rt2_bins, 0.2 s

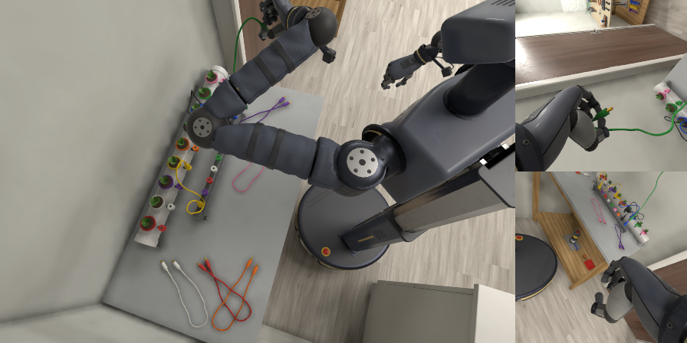R 308 -279 139, 0 0 -100, 34 94 0, 12, tips 18 28 107, 18 66 108, 6 44 74, -10 41 66, -21 39 60. L 511 184 527, 57 59 -57, -72 69 0, 1, tips 18 -35 105, 19 -57 107, 7 -45 63, -10 -43 56, -22 -42 51. Base. Camera -9 483 1106, 30 -13 -94, -54 -84 -5

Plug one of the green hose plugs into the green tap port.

0 128 128 128 128 128 128 225 128 128 128 128 128 128 128 128 128 128 128 128 128 128 128 128 128 128 128 128 128 255 128 128 128 128 128 128 128 128 128 128 128 128 128 128 128 128 128 128
